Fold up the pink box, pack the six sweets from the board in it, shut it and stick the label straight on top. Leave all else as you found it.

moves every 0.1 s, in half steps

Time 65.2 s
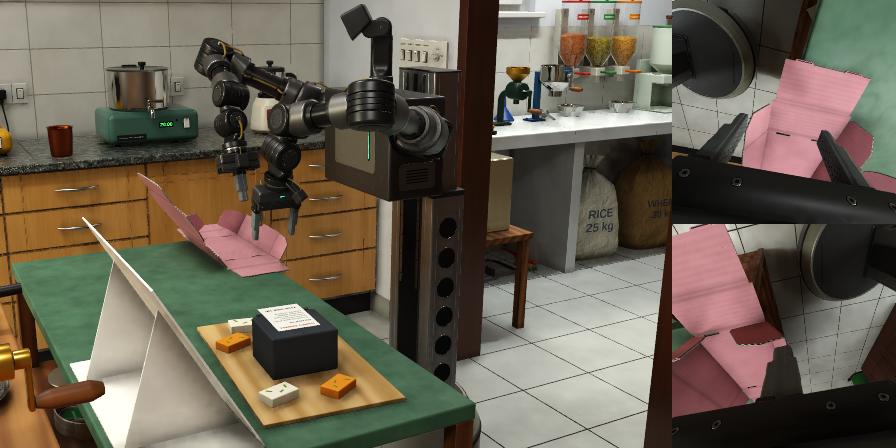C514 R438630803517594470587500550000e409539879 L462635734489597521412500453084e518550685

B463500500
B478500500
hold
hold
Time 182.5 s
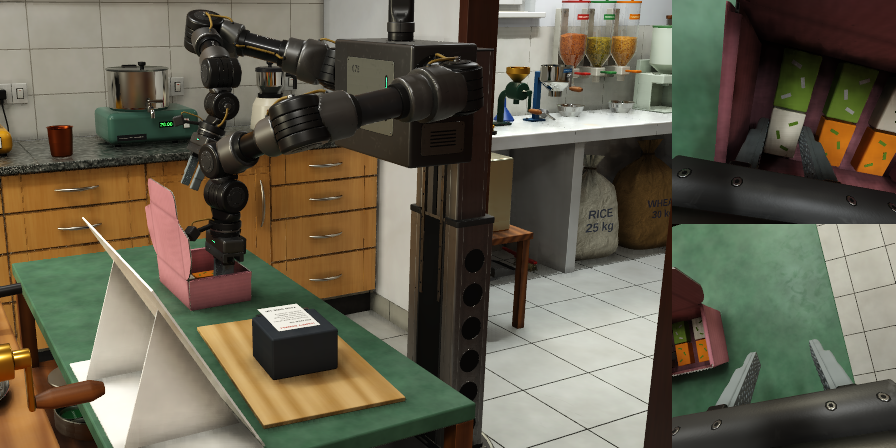C514 R406609752463591480453500588060e409518814 L436652674494600496453501588044e479554640

L499502498500500500500
hold
hold
hold
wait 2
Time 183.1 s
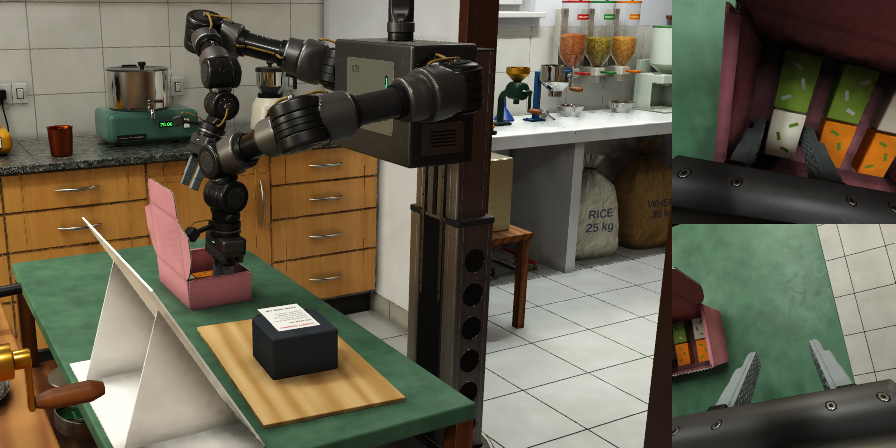C514 R406609752463591480453500588060e409518814 L436652673494600496453500588044e479554640

L505462502
L508426506
L506404504
L505412502
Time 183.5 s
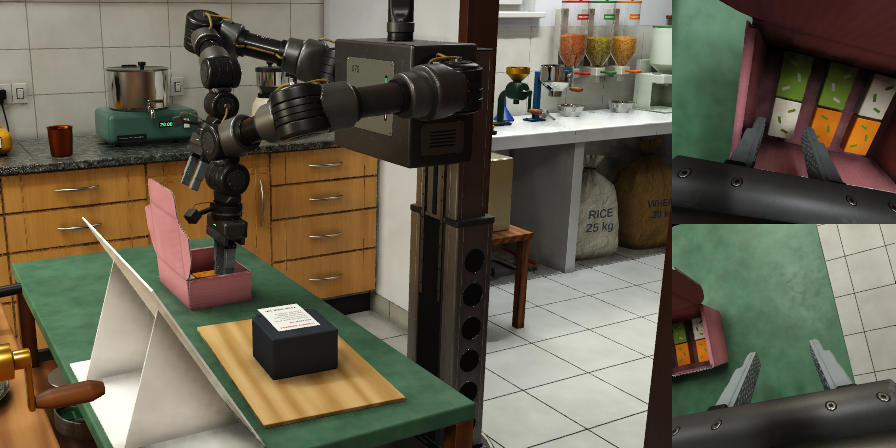C514 R406609752463591480453500588060e409518814 L437640674494600496453500588044e480547637

L501442502
hold
hold
hold
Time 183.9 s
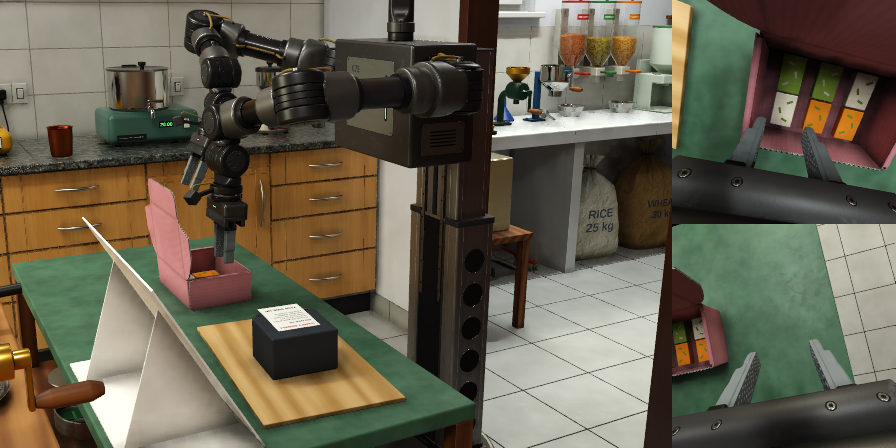C514 R406609752463591480453500588060e409518814 L437633674494600496453500588044e480542637

hold
R502472499502484499485 L511494482500500500521e509476484
R503444497502468499500 L521490463e520466472
R503428497503462501500 L528486452e529466460
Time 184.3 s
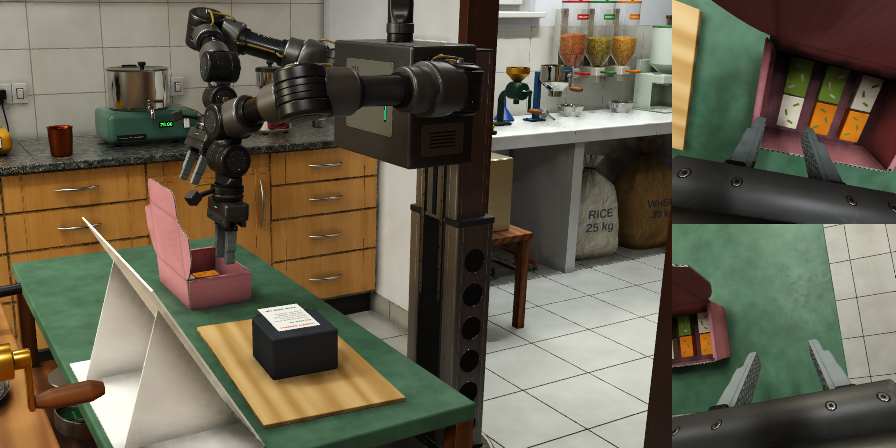C514 R406606752464591478447499585059e411515819 L438632672494600496453500588044e482538634

R505430496503460501500 L529488454500504500500
R502432489504460501500 L526488453500518500500
R499440479504460499500 L524492454497532499500
R496454459504462499500 L524490454497538499500
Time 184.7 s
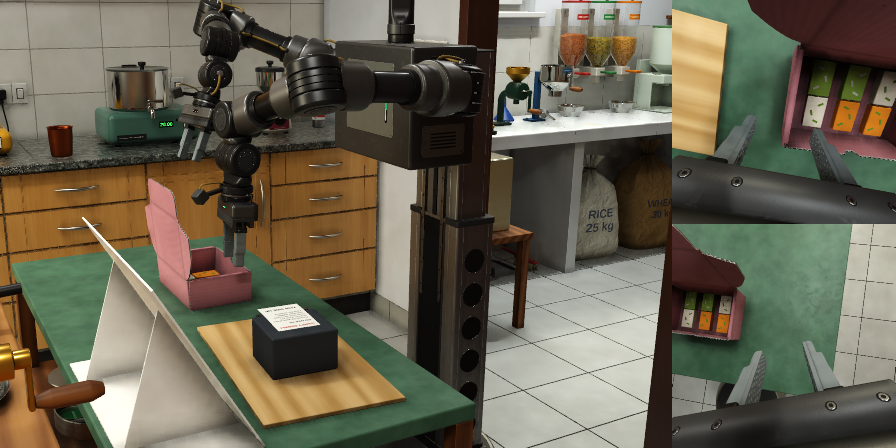C514 R406590749472591470423497564045e415510827 L444630661494600496463501593065e488534626

R496474444504462499500 L524488454497538499500
R496488432504460501500e491490455 L524486454497540499500
R495498430503460501500e489496451 L522484452497540497500
R495500430503462501500 L514478455497538499500
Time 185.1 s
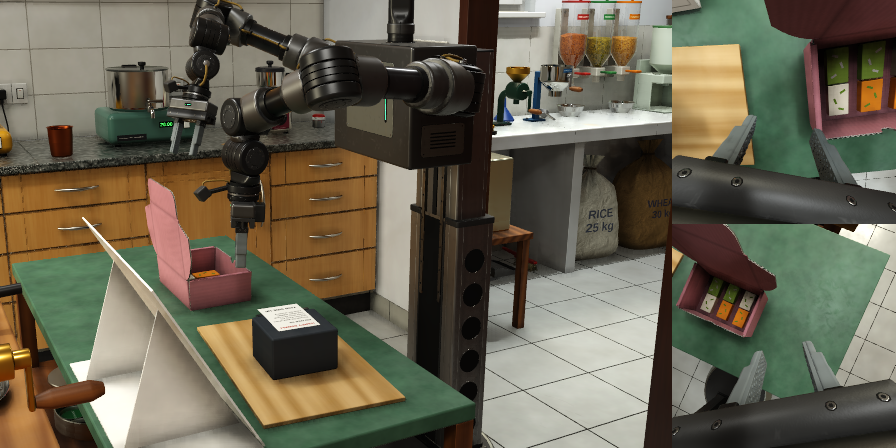C514 R405587737481592467408496540045e414508819 L449627652494600496491503600065e495530620

R494502432502462499500 L508472457497538499500
R494500432502462499500 L499466460497540499500
R495500430502460499500 L492462465497540497500
R494498432503462501500 L485460469497538497500
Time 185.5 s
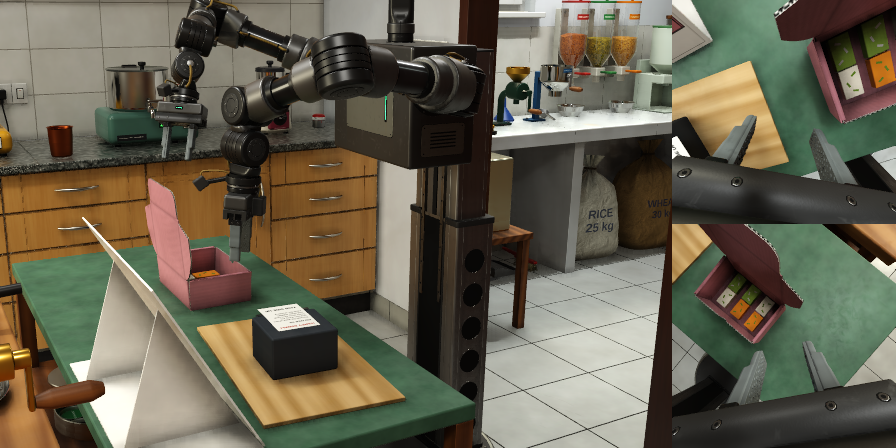C514 R404587722491593465401496513045e412509807 L449620643494600496519505598065e500525616

R494500432503462501500 L482458472497538499500
R494500432503462501500 L479456476497540499500
R496500432504460501500 L478456478497540499500
R496498434504460501500 L476458481497538499500
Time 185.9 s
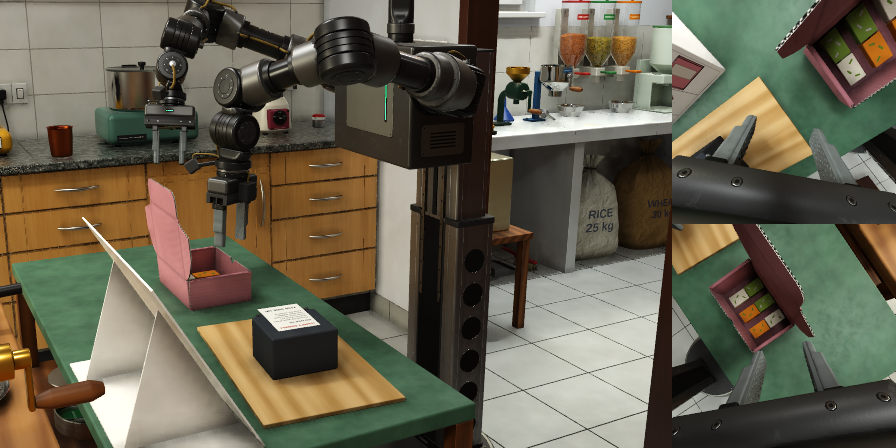C514 R403587708501594466401495485045e412509792 L445611638494600496546506589065e500518618

R494500434503462501500 L476456479497538499500
R494500432502462499500 L476456479497540499500
R494502434502464499500 L476456481497540499500
R494512439503474501500 L476458481497540499500
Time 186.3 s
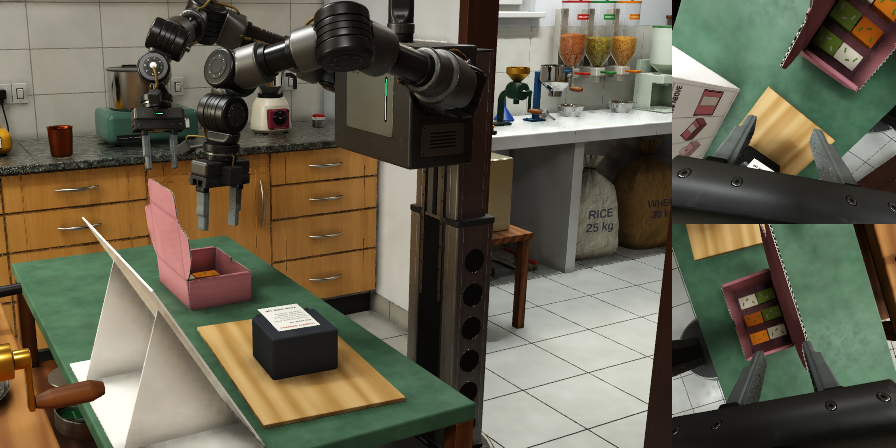C514 R402587695510595470409497458045e415509775 L440602634494600497569507572065e500512620

R493526448501486502500 L478458478497538499500
R494540464 L476456479497540499500
R496546482 L476458481497538499500
R496544495 L486474490497524499500
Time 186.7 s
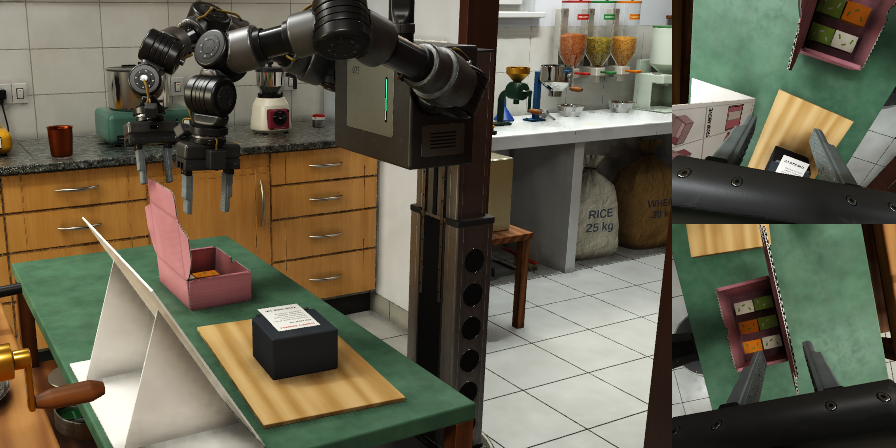C514 R401594686512595471412497453045e417514765 L435594629494600497586507551065e499507625

R497536499500500500500 L495490498
R500520500
hold
L502500499
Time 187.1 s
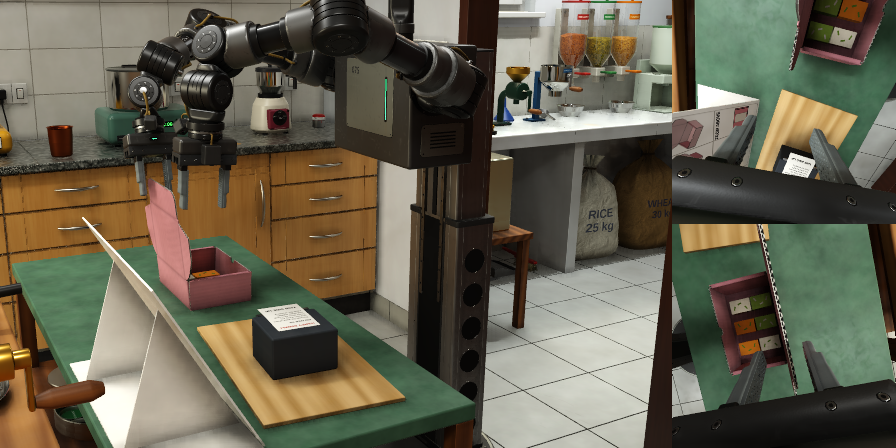C514 R400599686512595471412497452045e417517764 L434593629494600496588507547065e498506625

R500500500500500500467
hold
hold
hold
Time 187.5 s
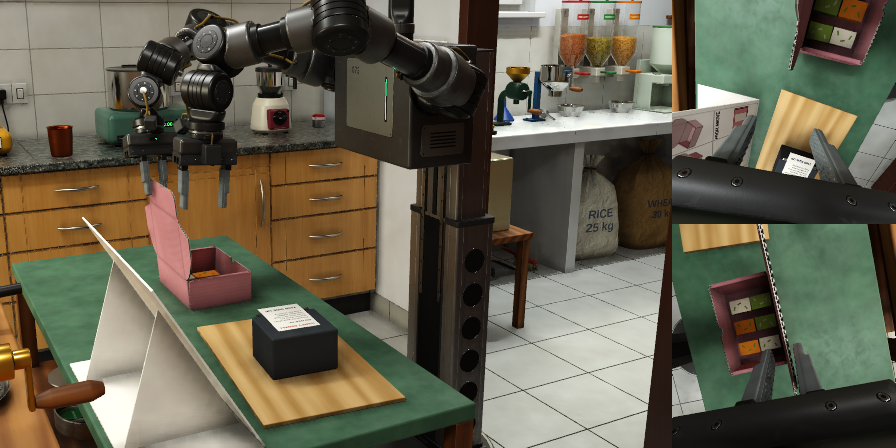C514 R400599686512595471412497452016e417517764 L434593629494600496588507547065e498506625

hold
hold
R501498502499500503488
R503500501494500508500
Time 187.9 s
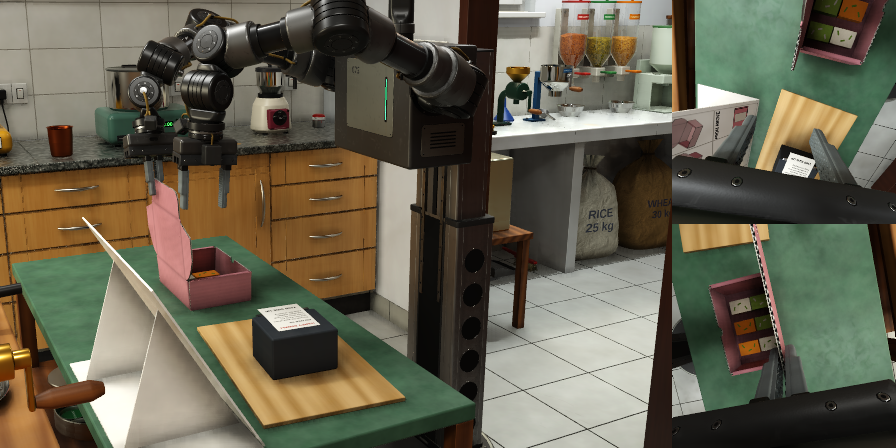C514 R400599686512595471412496452003e417517764 L434593629494600496588507548065e498506625

R501500502491500516500
R492500496491500516500
R482502491492500513500
R476506487488500521500e496498512
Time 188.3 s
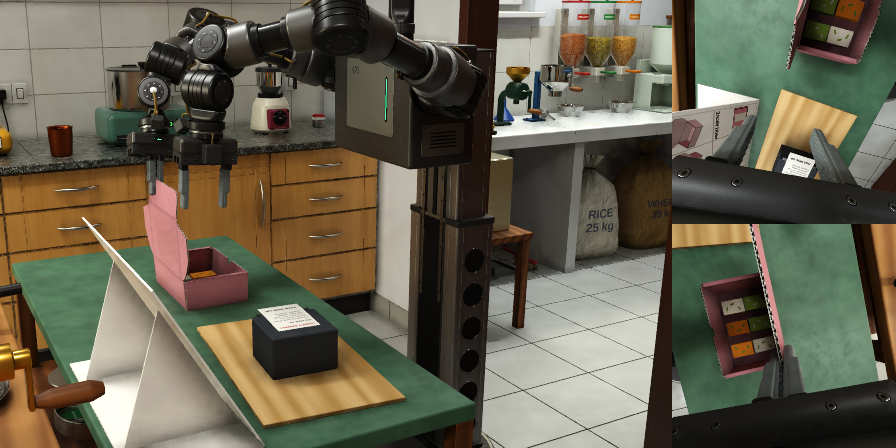C514 R399599686503594466413485453002e415517767 L434592629494600496588507548065e498506625

R476510487483500529500e491498524
R480514490483502531500
R482516491484502527500
R482518491486500526500
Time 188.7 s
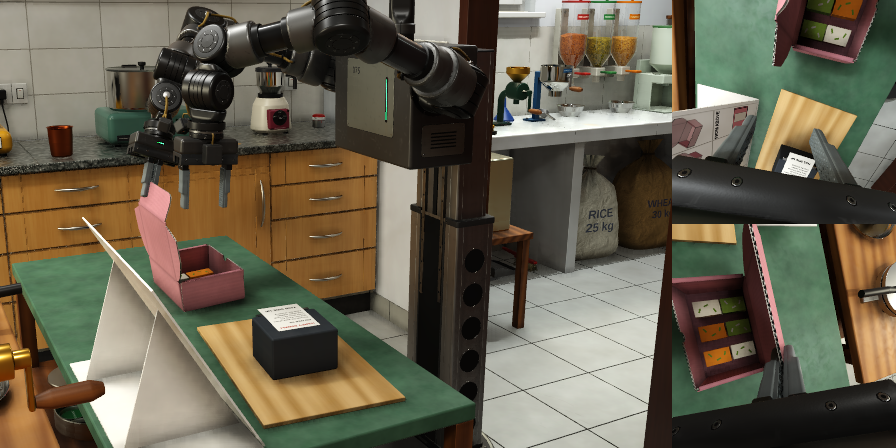C514 R395600683484589456418464456002e414517771 L434592629494600496588507548065e498506625

R484522491485500524500
R485526493487500524500
R485530493487498524500
R487534492487498524500
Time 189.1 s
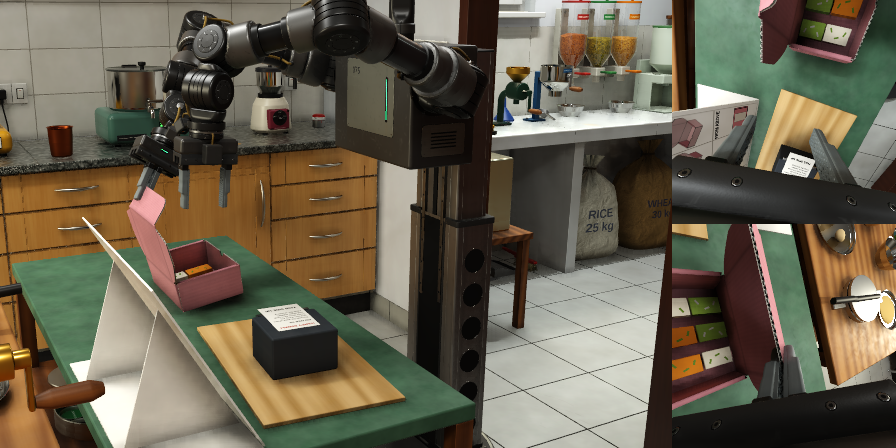C514 R391602682467578447427444461002e412519774 L434592629494600496588507548065e498506625

R487538492487498524500
R489540493488498521500
R492544494489498518500
R494546496491498518500
